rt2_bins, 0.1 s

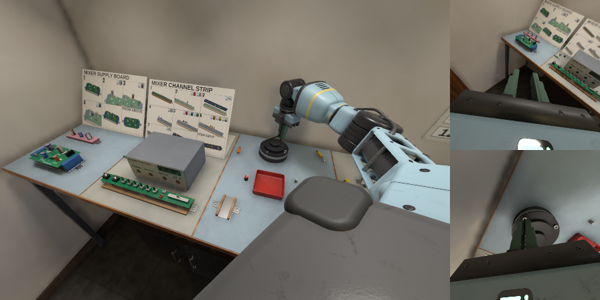R 480 -662 84, -1 0 -100, -97 23 1, 4. L 551 350 263, 85 -34 -41, -37 -93 0, 25. Base. Head -40 40. Camera 153 -55 534, 59 -49 -64, -64 -76 0

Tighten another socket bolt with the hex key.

0 128 128 127 128 128 147 254 128 128 128 128 128 128 196 128 128 128 128 128
